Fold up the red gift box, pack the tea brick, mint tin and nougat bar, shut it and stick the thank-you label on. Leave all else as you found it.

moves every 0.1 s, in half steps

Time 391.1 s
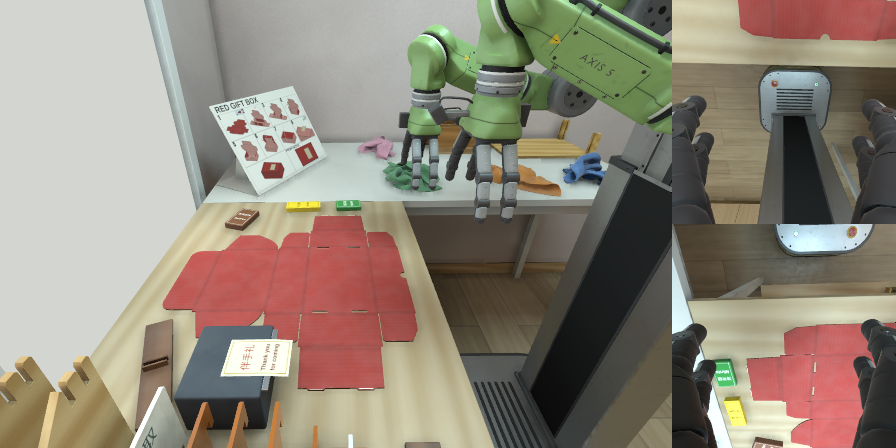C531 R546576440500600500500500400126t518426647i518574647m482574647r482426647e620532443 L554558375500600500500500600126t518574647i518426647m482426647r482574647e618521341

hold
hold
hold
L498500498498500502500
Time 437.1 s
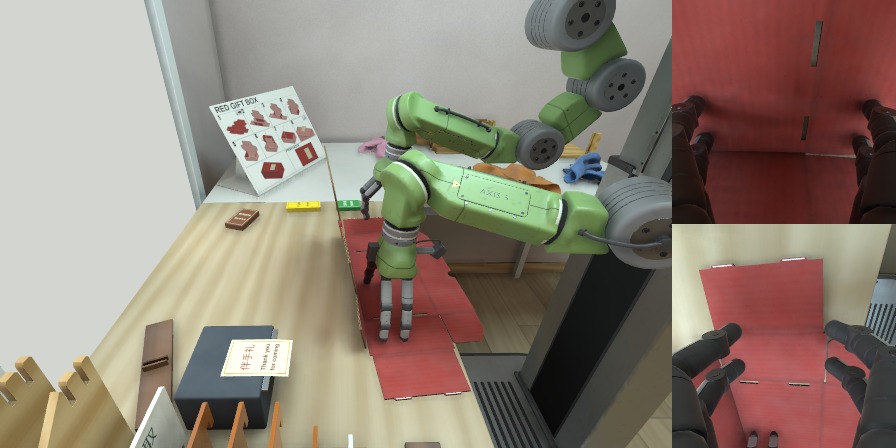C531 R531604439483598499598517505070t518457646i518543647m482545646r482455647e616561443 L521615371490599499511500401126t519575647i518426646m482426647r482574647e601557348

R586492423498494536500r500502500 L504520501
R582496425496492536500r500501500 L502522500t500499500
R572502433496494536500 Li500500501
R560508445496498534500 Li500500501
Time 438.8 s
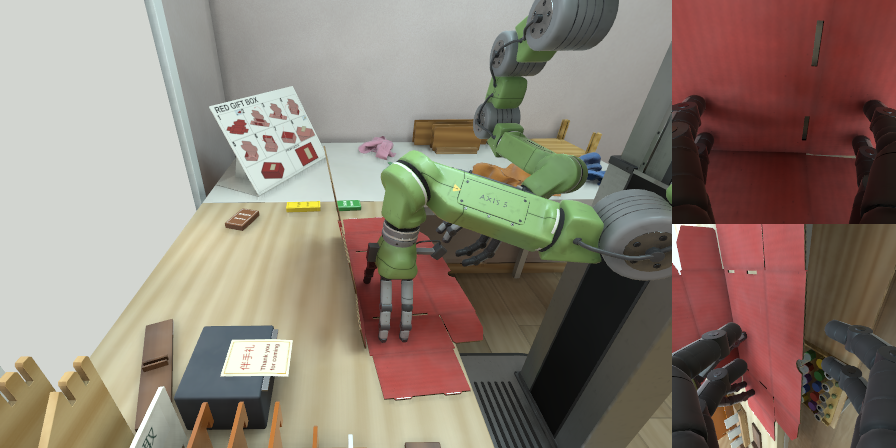C531 R565608408424564492564577507070t518457646i518543647m482543647r482457647e608559489 L521615371490599499511500401126t518575646i518425647m482426647r482574647e600562348

R496502499
hold
hold
R496504499t500501500i500499500m500499500r500501500 L498522500t500493503
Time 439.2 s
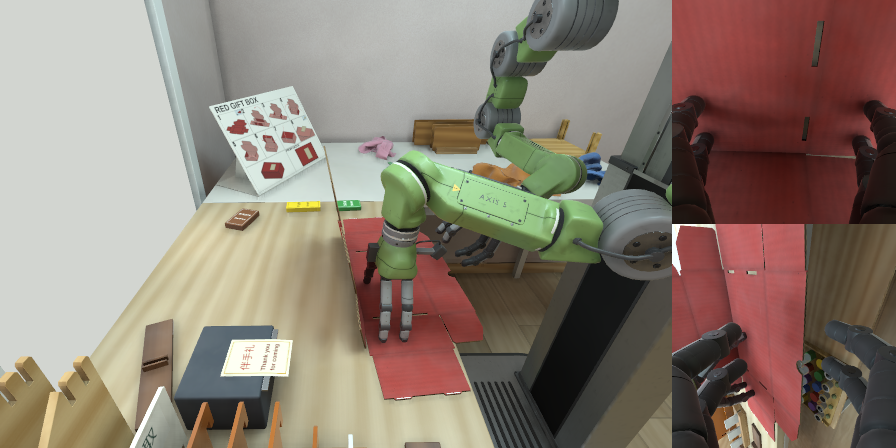C531 R564608408424564492564577507070t518457646i518543647m482543647r482457647e609559489 L521615371490599499511500401126t518575646i518425646m482426647r482574647e600562348

R494506499t500507500i500493500m500493500r500507500 L492520499
R492510499t500512500i500488500m500488500r500512500e508512499 L482520499e500504500
R488514498t500512500i500488500m500488500r500512500e504510501 L474520500t498492503i500504502e485506504
R486516500t500512500i500488500m500488500r500512500 L476520500
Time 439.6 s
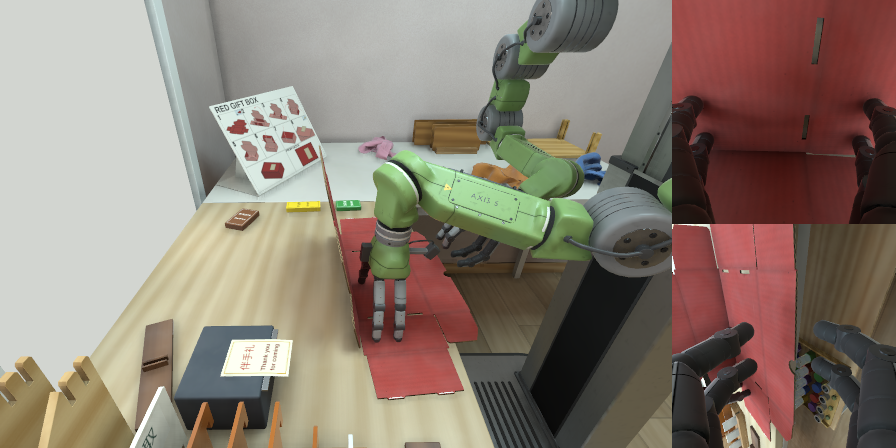C531 R563610408424564492564577507047t518469647i518532647m482532647r482468647e610561489 L517615371490599498511499401126t519575646i518424645m482426647r482574647e597561349

R484518499t500501500i500498500m500498500r500502500 L482520499
R486518498500500500500t500509498i500486497m500486497r500514497 L490520498i500506503
R488518498t500502500i500497500m500497500r500503500 Lt498492503
R488518498t500504500i500496500m500496500r500504500 Li500507503
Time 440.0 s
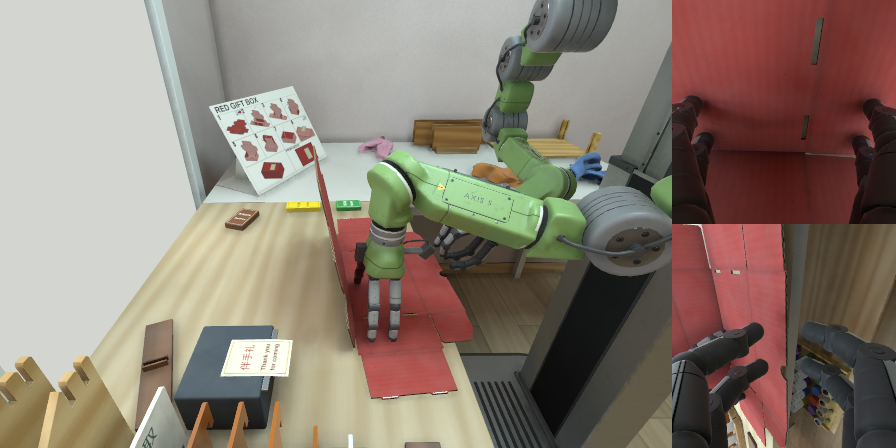C531 R561614408423564492564577507031t518476646i518523646m482523646r482477646e614562489 L516615371490599498511499401126t519574647i518424646m482426647r482574647e595561349

R484516497t500508498i500489497m500489497r500511497 Lt497492503
R476512498t500519493i500473489m500473489r500527489 Li500508503
R468508497t500501500i500498500m500498500r500502500
R464500496t500493503i500511504m500511504r500489504 Li500509503
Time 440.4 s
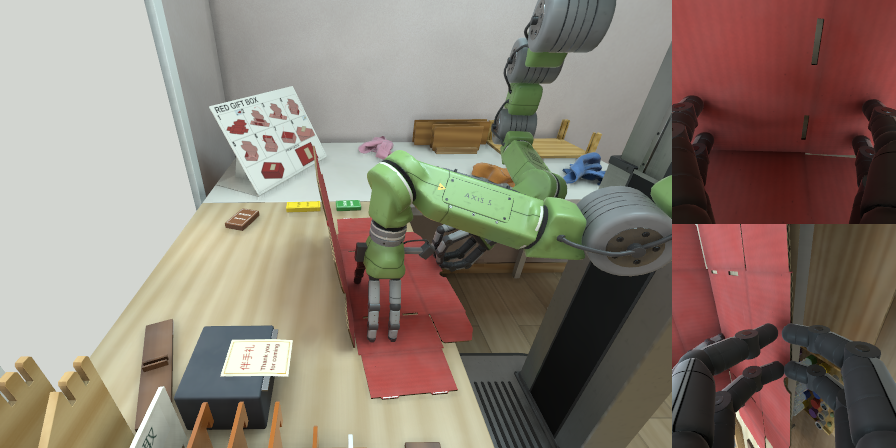C531 R556616408423564493564577507007t518485644i518508641m482508641r482489643e620563487 L516615371490599498511499401126t518575647i518424646m482426647r482574647e595561349

R464490496 L496522497
R468480497t500495502i500516506m500516506 Li500509503
R470470495i500515505m500515505
R470462495i500511503m500512503r500499500 Lt501491502
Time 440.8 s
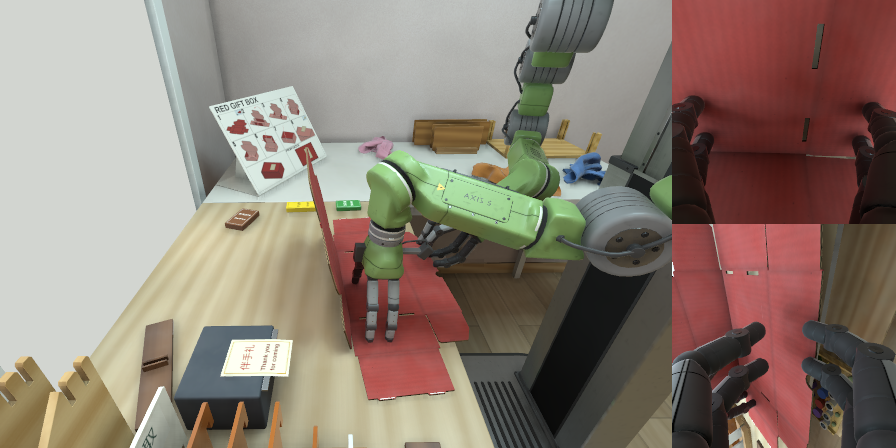C531 R551611408424564492564577507030t518477647i518524647m482524647r482477646e627563483 L515615371489599498512500401126t516575646i518425646m482426647r482574647e594561349

R472456495i500503500m500505501 Li500509504
R470458495i500497499m500497499 Lt501490503i500510504
R464462496i500495499m500494499 Lt501490503
R456470495
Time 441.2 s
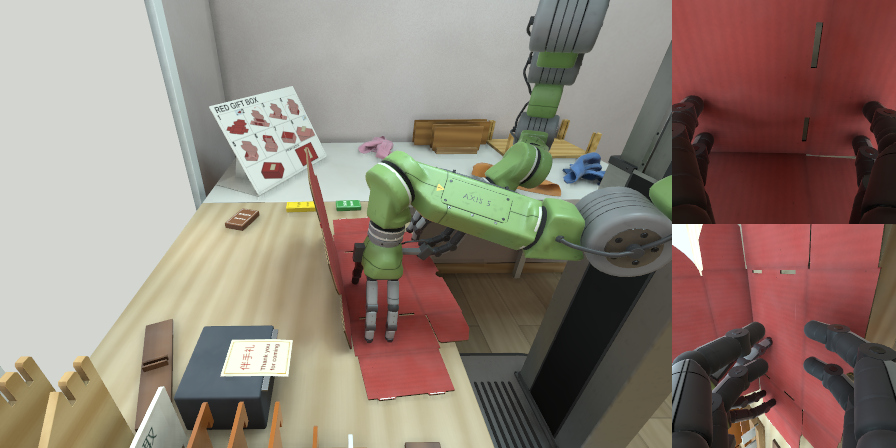C531 R543601407424564492564577507032t518477647i518525647m482525647r482477646e631564478 L515615371489599499511500401126t517575646i518424646m482426647r482574647e594561349

R452478494500502500500 Lt501490504i500511504
R448490493501502496500
R448498495501500494500 Lt501490504i500512504
R448506495502500488500 Lt502490504
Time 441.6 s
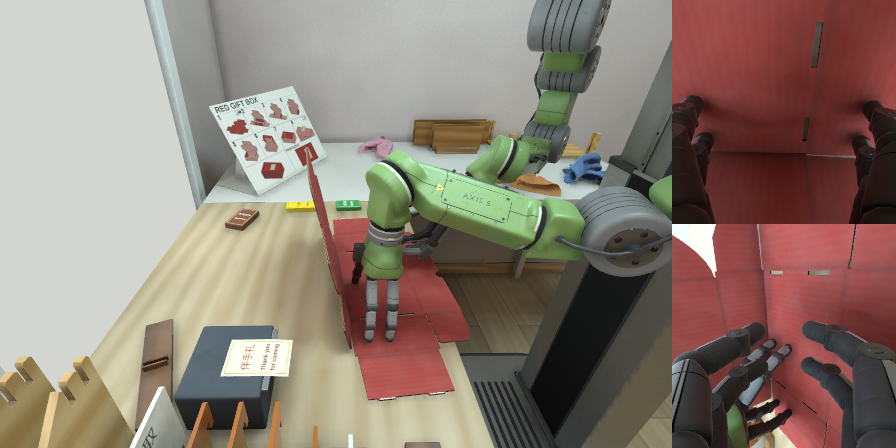C531 R534599406425566493566575507030t518477647i518523647m482523647r482477646e632567466 L515615371489599498511500401126t518575646i518424646m482426647r482574647e594561349

R450512494501500480500 Li500512504
R458516495502500476500 Lt502489503i500512504
R466516496502500476500 L506522499
R474512496502500478500 Li500513504
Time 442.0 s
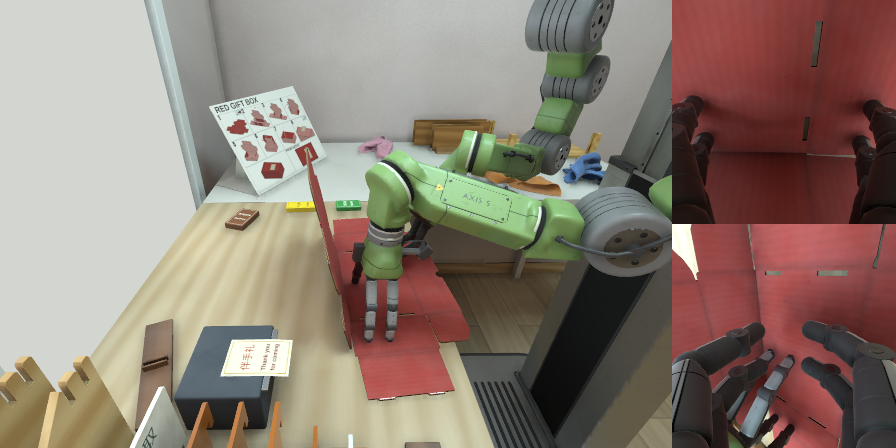C531 R524603405438578494578562508030t518477647i518523647m482523647r482477646e625570454 L515615371489599499510500401126t519575646i518424646m482426647r482574647e594561349

R480510497501500480500
R486508498503500484500
R492506501502500488500 Lt501488504i500514505
hold
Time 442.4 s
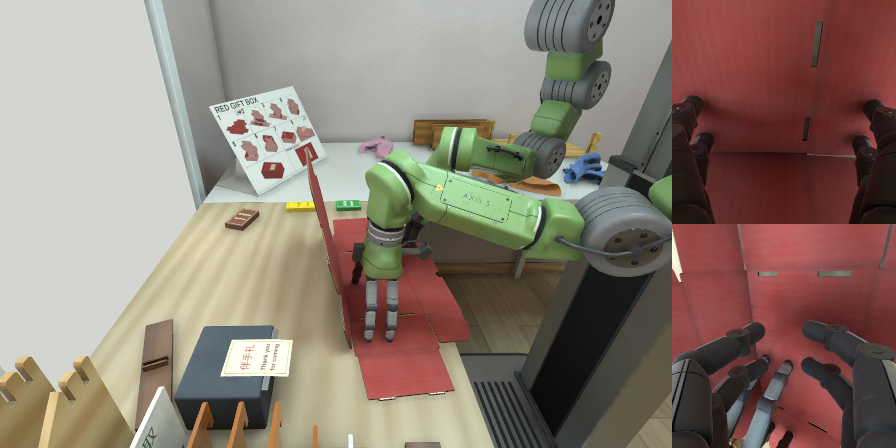C531 R522605405447585495584553509030t518477647i518523647m482523647r482477646e619570448 L515615371489599499510500401126t519575646i518424646m482426647r482574647e594561349

R498500500 Li500515505
hold
hold
Li500516505
Lt501487504
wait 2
Li500517506
Lt500487505
hold
Lt500486505
R504498499500500502500 Li500518505
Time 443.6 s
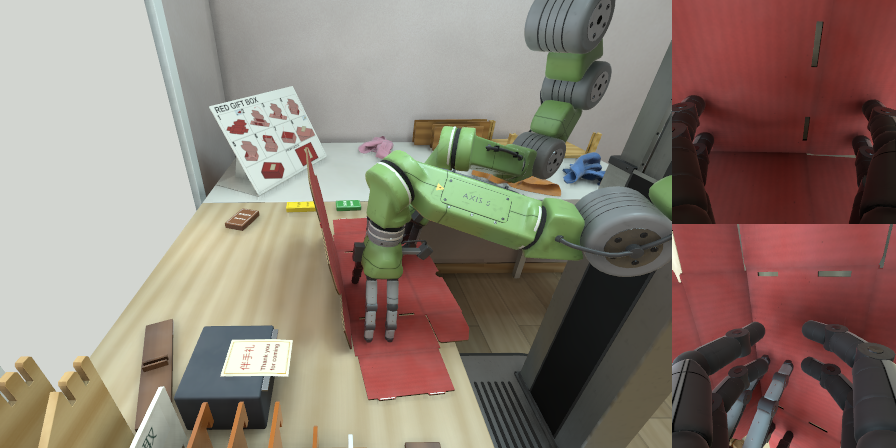C531 R522605405447585495584553509030t518477647i518523647m482523647r482477646e618570448 L515615371489599499511500401126t518575647i518425646m482426647r482574647e594561349

R510494500499500506500 Lt501486504
R522488502498500512500
R536482504499500518500
R548482504499500518500
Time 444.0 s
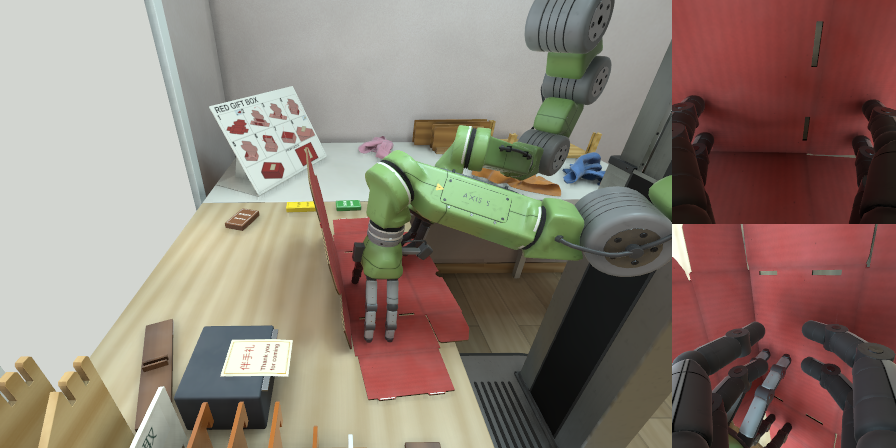C531 R527602405440580494579560508030t518477647i518523647m482523647r482477646e624569453 L515615371489599499511500401126t518575647i518425646m482426647r482574647e594561349

R554484505497500516500
R558490506 Li500519506
R558496506
R548500504500500498500
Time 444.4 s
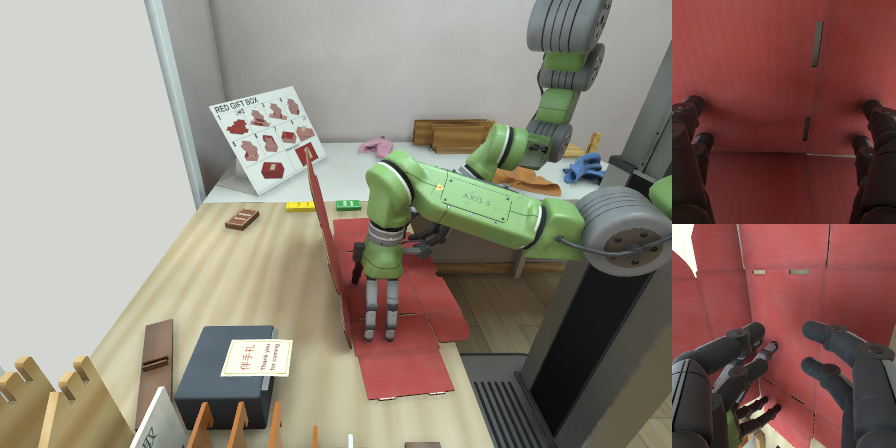C531 R539599406434575493575566507030t518477647i518523647m482523647r482477646e632565466 L515615371489599499511500401126t518575647i518425646m482426647r482574647e594561349

R536500504501500496500
R518498501 Lt501487503
R504500499
Li500519505
